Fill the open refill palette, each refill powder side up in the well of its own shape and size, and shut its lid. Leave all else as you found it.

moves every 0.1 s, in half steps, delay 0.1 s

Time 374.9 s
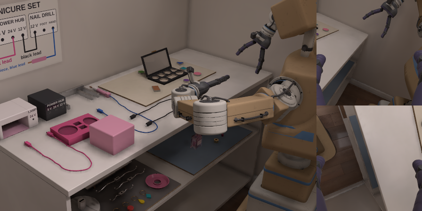C527 R606667694457590504454474585126t500426646i500574647e686599715 L551657612549507587582462457126t500575646i500426647e538635497

R502498499 L502498499
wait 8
Rt500501500i500499500
R504496499t500512500i500488500
R504494499
Rt500510499i500490499
Rt500507499i500490499
Rt500506500i500489500
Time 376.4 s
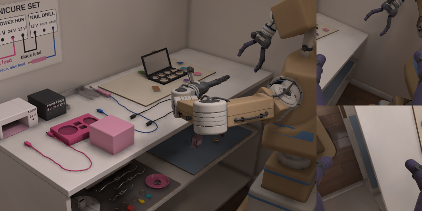C527 R606666694457590504454474585102t500440646i500559647e686599715 L551657612549507587582462457126t500575646i500426647e538635497

Rt500505500i500488500
Rt500506500i500488498
Rt500507500i500488494
R504496499t500508500i500487488
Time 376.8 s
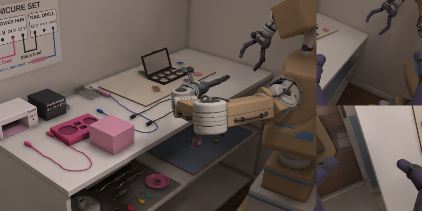C527 R606666694457590504454474585082t500447646i500545645e686599715 L551657612549507587582462457126t500575646i500426647e538635497

Rt500508499i500487486
Rt500508496i500496493
Rt500508492i500497495
Rt500509489
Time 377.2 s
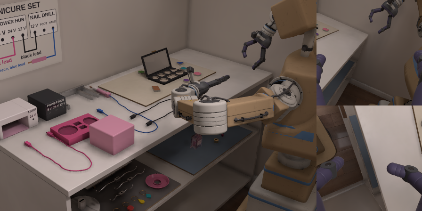C527 R606666694457590504454474585057t500459642i500532632e686600715 L551657612549507587582462457126t500575646i500426647e538635497

Rt500511491i500500499
Rt500511498i500490496
R503492498t500499501i500499500e501490494 L503492500
R503482498t500498496e506474488 L504482499e500502497
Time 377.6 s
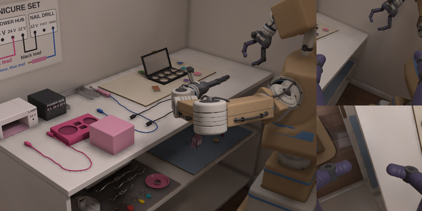C527 R606666694457590504454474585040t500470635i500527629e687599714 L551657612549507587582462457126t500575646i500426647e538635497

R502470499t500499495e507458485 L503470498e501498494
R502460499t500504498i500496499e506446484 L502460496e504488495
R503450500t500510499i500484494e507440483 L502450499e502476499
R503442500t500501499i500502500e509438479 L503442500e502472499
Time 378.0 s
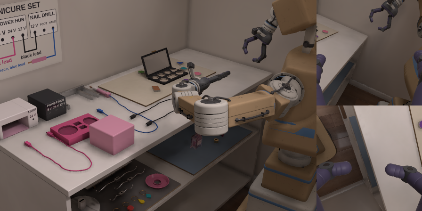C527 R606660694457590504454474585040t500470631i500527630e689589710 L551651612549507587582462457126t500575646i500426647e539633496

R503446500e506444484 L503446500e502470499
R502454499e502450489 L502452499e500468500
R502458499i500504501e500452493 L502458499e500468500
R503460500t500499500e501454494 L502462499e501468502
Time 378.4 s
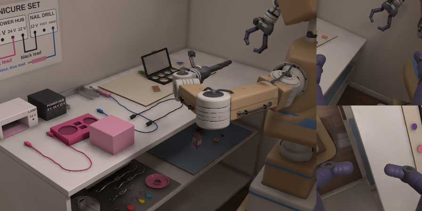C527 R606649694457590504454474585043t500470630i500529630e690578708 L551640612549507587582462457126t500575646i500426647e540626495

R503458500e501452494 L503458500e501468502
R502454499e501450492 L503452500e500464503
R502456499e500452493 L503456500e501466502
R503460498e499454496 L502460499e501468502
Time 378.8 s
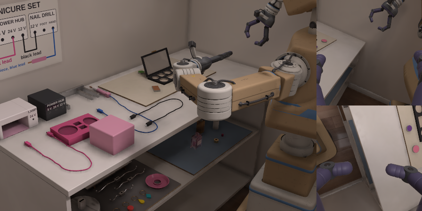C527 R606640694457590504454474585044t500469630i500530630e690568706 L551631612549507587582462457126t500575646i500426647e540619495

R502458499e499452496 L502458499e501466502
R503456500e500450493 L502456499e501464502
R503458500e500452493 L503458500e500466503
R502458499e499454496 L503458500e500468503
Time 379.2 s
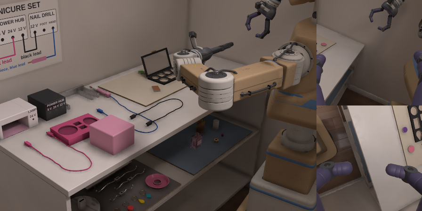C527 R606631694457590504454474585044t500469630i500530630e691558704 L551623612549507587582462457126t500575646i500426647e540612495

R503458500e499454496 L502458499e501468502
R503458500e498452494 L503456498e501468502
R502456499e500452493 L504454499e501468502
R503458498e498452494 L503458500e500470503
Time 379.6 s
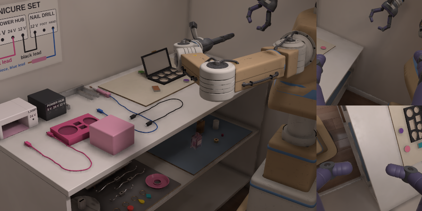C527 R606624694457590504454474585044t500469630i500530630e691548703 L551615612549507587582462457126t500575646i500426647e540605495

R504468499e495454496 L502468499e500474503
R503480500e495466496 L502480499
hold
hold
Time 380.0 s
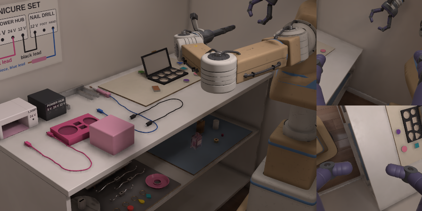C527 R606619694457590504454474585044t500469630i500530630e691541702 L551610612549507587582462457126t500575646i500426647e541601495

hold
hold
hold
B500500501
R502498499 B500499506
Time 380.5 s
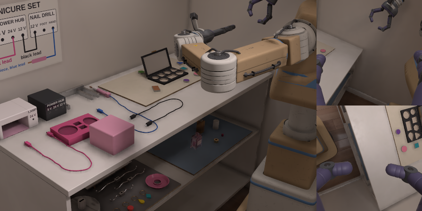C527 R606619694457590504454474585044t500469630i500530630e691541702 L551610612549507587582462457126t500575646i500426647e541602495

B500497514
B500495522
B501493530
B501492538
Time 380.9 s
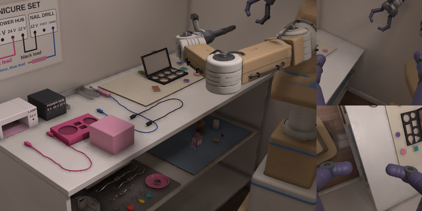C527 R602619693457590502450474582044t500469630i500530630e685541707 L551610609545507589584462461126t500575646i500426647e548602491

B501490546
B501488554
B501487559
B501486566
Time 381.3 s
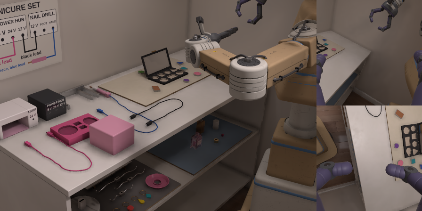C527 R589619690457590495437474573044t500469630i500530630e670541716 L552610598530507595589462475126t500575646i500426647e566601483

B501485571
B502483577
B502482581
B502482583
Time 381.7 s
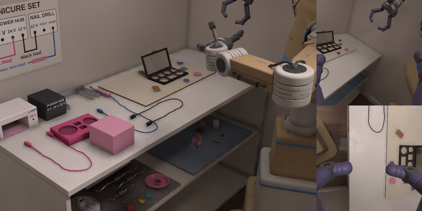C527 R575619684458590487425474560044t500469630i500530630e646541726 L556610587512507599592462492126t500575646i500426647e595602475

B502482584
B502481587
B503481590
B503481589
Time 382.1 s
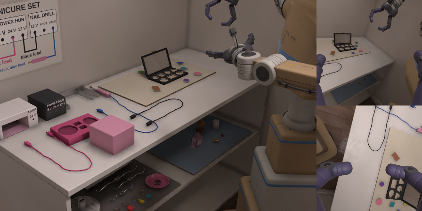C527 R556619671464590476411474537044t500469630i500530630e617541730 L564610572484507598591462518126t500575646i500426647e629601475

B502481586
B502481585
B502482582
B502483580
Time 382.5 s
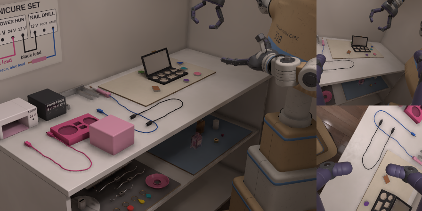C527 R544619655470590468405474515044t500469630i500530630e588541727 L575610561461507592584462539126t500575646i500426647e661601482

L501498502 B502484575
B502485568
B501486563
B501488557
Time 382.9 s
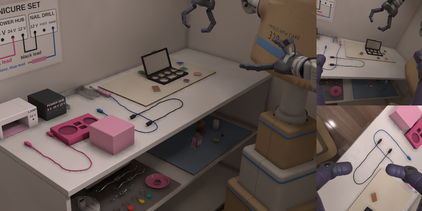C527 R537619641477590464404474497044t500469630i500530630e565541719 L585610555445507583575462553126t500575646i500426647e686602494

B501490549
B501491543
B500492534
B500494526
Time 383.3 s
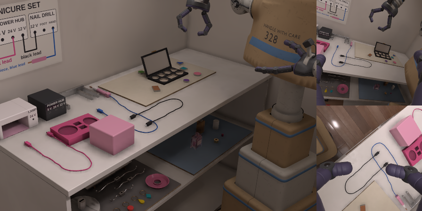C527 R533619630482590461405474484044t500469630i500530630e552541712 L593610551434507575567462563126t500575646i500426647e700602504

B500496519
B500498510
hold
hold
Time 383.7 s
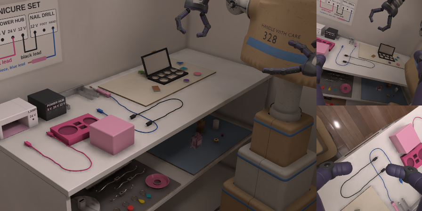C527 R533619627484590460406474480044t500469630i500530630e548541710 L596610550431507572564462566126t500575646i500426647e704602507

hold
R500498503500502500500
R489500505498510497500
R472506510495522493500
R454512518492538489500e492508506
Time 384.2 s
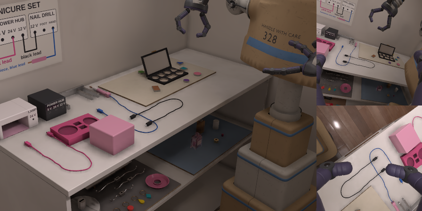C527 R531619627483590460405475484044t500469630i500530630e548542710 L596610550431507572564462566126t500575646i500426647e704602507

R432520528490554485500e493510507
R417526541487568485500e491514511
R400538560486584483500e486520515
R390550584485596482500e484522516
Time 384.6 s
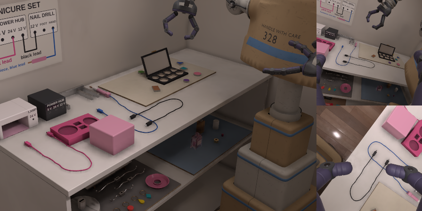C527 R516624633477589461404486525044t500469630i500530630e546545713 L595610550431507572564462566126t500575646i500426647e704602507

R383566612487608482500e484524516
R386578641489616484500e484526519
R400586668492618489500e485530520
R417594698495624493500e486532522
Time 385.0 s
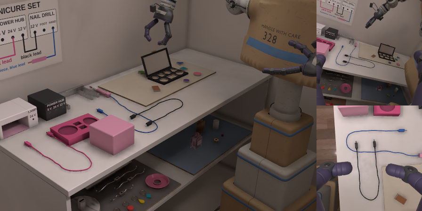C527 R490641662463591479457503590044t500469630i500530630e543551718 L595610550431507572564462566126t500575646i500426647e704601507

R443596721502622499500e488532521
R472590732506616505500e489530520
R499582742511614509500e489532520
R526568739516604513500e490532517
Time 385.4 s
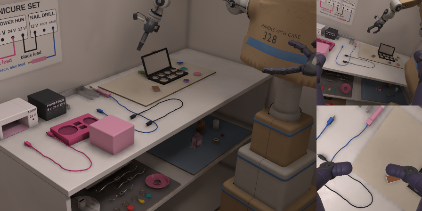C527 R481659703459591510529503596044t500469630i500530630e541558724 L595610551431507572564462566126t500575646i500426647e704601507

R549552730523594516500
R563534708527580518500
R569516681527568518500
R569504654526554516500
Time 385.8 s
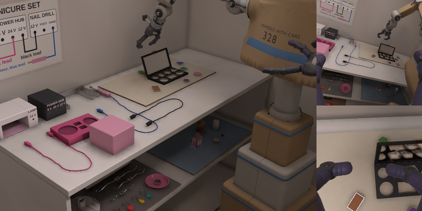C527 R493669754469581550583498555044t500469630i500530630e541564728 L595610551431507572564462566126t500575646i500426647e704602507

R564496629523544516500
R551492596521532512500
R536492562516520508500
R523492533508510504500
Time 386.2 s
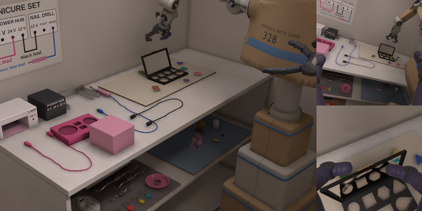C527 R502669774476572566594499534044t500469630i500530630e540567729 L595610551431507572564462566126t500575646i500426647e704602507

R511494512504504502500
R504496502
hold
hold
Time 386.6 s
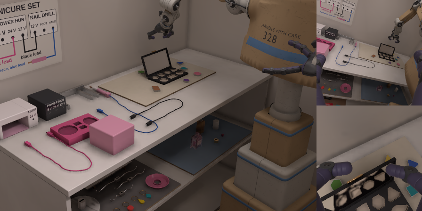C527 R504668777477570568595500532044t500469630i500530630e540567729 L595610551431507572564462566126t500575646i500426647e704602507

hold
hold
R503496498
R502496496
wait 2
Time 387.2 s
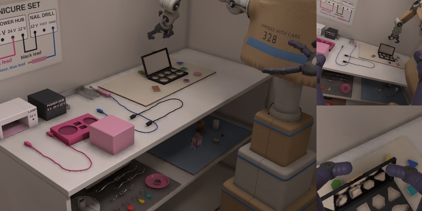C527 R504668776477570568595500532044t500469630i500530630e540567729 L595610551431507572564462566126t500575646i500426647e704602507

hold
R514480502497506500500t500503500i500499500
R528466505494516499500t500505499i500495499
R549470507489534498500t500503499i500498499
R567492509483552497500t500499500i500499500
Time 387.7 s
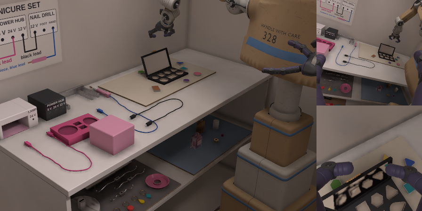C527 R507664777483571568597500525038t500473630i500527630e542563728 L595610551431507572564462566126t500575646i500426647e704602507

R576518510477562499500i500501501
R574538512478564501500
R573558510480564502500
R570572509481562504500
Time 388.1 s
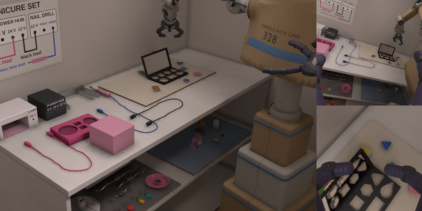C527 R523670779510581558598501482040t500471630i500528631e543567732 L595610551431507572564462566126t500575646i500426647e704602507

R563584510482556505500
R559592507483550507500
R548596506489542508500
R538592505490532507500
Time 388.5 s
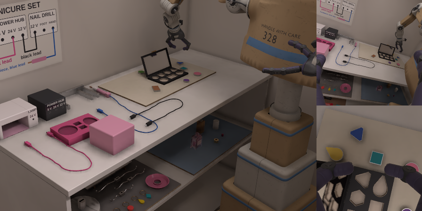C527 R536688780526588540584500446040t500471630i500528631e542581737 L595610551431507572564462566126t500575646i500426647e704602507

R528582502493522505500
R518558502498512504500
R510532500
hold
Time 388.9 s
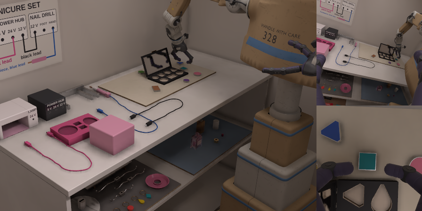C527 R541704780529590533575499434040t500471630i500528631e540592737 L595610551431507572564462566126t500575646i500426647e704602507

hold
hold
hold
R501506504
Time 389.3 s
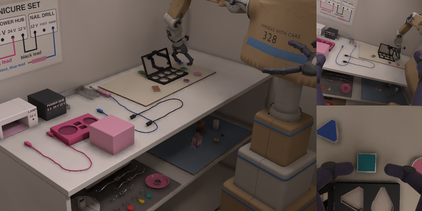C527 R541705780529590533575500434040t500471630i500528631e540593737 L595610551431507572564462566126t500575646i500426647e704602507

R500518510
R501526509
R502526503
R503520500
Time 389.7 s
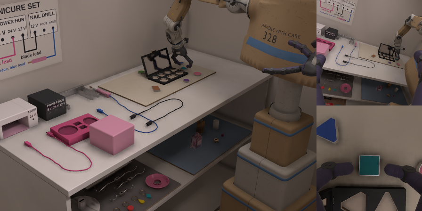C527 R540710782529590533575500434040t500471630i500528631e539598737 L595610551431507572564462566126t500575646i500426647e704602507

R502514499
R502506499
hold
hold
